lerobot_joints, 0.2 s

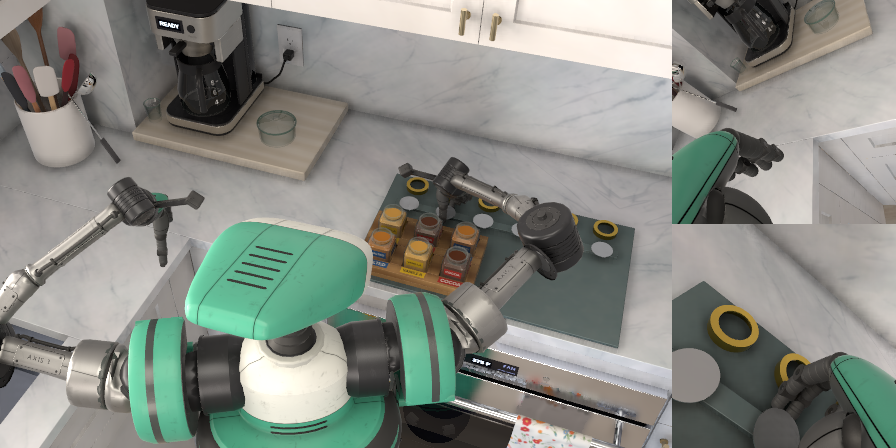R joints -52 123 42 91 72 -49 68, 600 -386 25, 0 2 -100, 91 -42 -1, 43, tips 15 17 125, 24 74 126, 6 74 126, -10 40 66, -21 39 60. L joints 112 78 -70 135 85 -92 57, 392 228 222, 0 0 -100, -100 0 0, 96, tips 15 12 123, 21 -106 124, 4 -106 125, -13 -107 122, -28 -104 102. Torso joints 251. Base. Camera -659 -8 1258, 71 -7 -70, -11 -99 -2
{"right_j1.pos": -51.8, "right_j2.pos": 122.5, "right_j3.pos": 42.0, "right_j4.pos": 91.1, "right_j5.pos": 71.5, "right_j6.pos": -49.2, "right_j7.pos": 67.7, "right_grip.pos": 44, "right_thumb_x.pos": 14.6, "right_thumb_y.pos": 16.8, "right_thumb_z.pos": 124.8, "right_index_x.pos": 23.9, "right_index_y.pos": 74.2, "right_index_z.pos": 125.8, "right_middle_x.pos": 6.1, "right_middle_y.pos": 74.5, "right_middle_z.pos": 125.7, "right_ring_x.pos": -9.6, "right_ring_y.pos": 40.0, "right_ring_z.pos": 65.9, "right_little_x.pos": -21.3, "right_little_y.pos": 39.4, "right_little_z.pos": 59.6, "left_j1.pos": 111.5, "left_j2.pos": 77.6, "left_j3.pos": -70.4, "left_j4.pos": 135.1, "left_j5.pos": 85.2, "left_j6.pos": -91.8, "left_j7.pos": 56.7, "left_grip.pos": 100, "left_thumb_x.pos": 15.1, "left_thumb_y.pos": 12.0, "left_thumb_z.pos": 123.1, "left_index_x.pos": 21.1, "left_index_y.pos": -105.7, "left_index_z.pos": 124.2, "left_middle_x.pos": 4.0, "left_middle_y.pos": -106.2, "left_middle_z.pos": 125.3, "left_ring_x.pos": -12.5, "left_ring_y.pos": -106.9, "left_ring_z.pos": 121.6, "left_little_x.pos": -28.1, "left_little_y.pos": -104.4, "left_little_z.pos": 102.2, "t1.pos": 250.9, "forward.pos": 0.0, "left.pos": 0.0, "turn_left.pos": 0.0}

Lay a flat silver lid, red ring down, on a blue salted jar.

{"right_j1.pos": -50.0, "right_j2.pos": 122.2, "right_j3.pos": 42.3, "right_j4.pos": 91.6, "right_j5.pos": 72.7, "right_j6.pos": -50.8, "right_j7.pos": 66.5, "right_grip.pos": 44, "right_thumb_x.pos": 14.7, "right_thumb_y.pos": 18.1, "right_thumb_z.pos": 124.6, "right_index_x.pos": 23.8, "right_index_y.pos": 74.4, "right_index_z.pos": 125.7, "right_middle_x.pos": 6.9, "right_middle_y.pos": 75.7, "right_middle_z.pos": 125.5, "right_ring_x.pos": -9.6, "right_ring_y.pos": 40.0, "right_ring_z.pos": 64.9, "right_little_x.pos": -21.3, "right_little_y.pos": 39.4, "right_little_z.pos": 58.6, "left_j1.pos": 111.6, "left_j2.pos": 77.7, "left_j3.pos": -70.4, "left_j4.pos": 135.1, "left_j5.pos": 85.3, "left_j6.pos": -91.8, "left_j7.pos": 56.6, "left_grip.pos": 100, "left_thumb_x.pos": 15.1, "left_thumb_y.pos": 12.0, "left_thumb_z.pos": 123.1, "left_index_x.pos": 21.1, "left_index_y.pos": -105.7, "left_index_z.pos": 124.2, "left_middle_x.pos": 4.0, "left_middle_y.pos": -106.2, "left_middle_z.pos": 125.3, "left_ring_x.pos": -12.5, "left_ring_y.pos": -106.9, "left_ring_z.pos": 121.6, "left_little_x.pos": -28.1, "left_little_y.pos": -104.4, "left_little_z.pos": 102.2, "t1.pos": 250.9, "forward.pos": 0.0, "left.pos": 0.0, "turn_left.pos": 0.0}
